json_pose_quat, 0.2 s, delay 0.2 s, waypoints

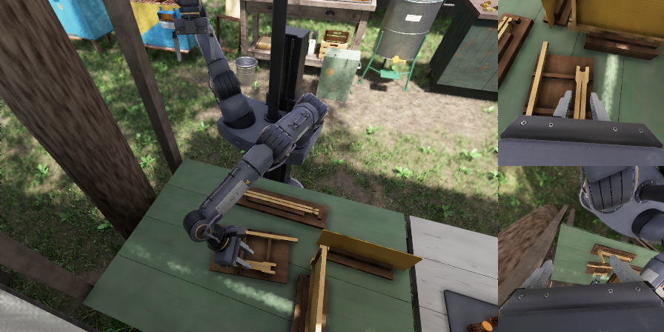R 205 -217 449, 24 17 -96, -57 82 0, 110. L 628 244 75, -21 55 -81, 94 35 0, 35. Base. Camera 868 404 845, -56 -35 -75, -51 86 -2
{"right": {"position": [0.205, -0.217, 0.449], "rotation": [0.143, -0.293, 0.944, 0.045], "gripper": 0.110}, "left": {"position": [0.628, 0.244, 0.075], "rotation": [0.254, -0.544, -0.781, -0.174], "gripper": 0.035}, "base": [0.000, 0.000, 0.000]}

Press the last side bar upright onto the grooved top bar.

{"left": {"position": [0.628, 0.245, 0.041], "rotation": [0.252, -0.543, -0.783, -0.173]}}
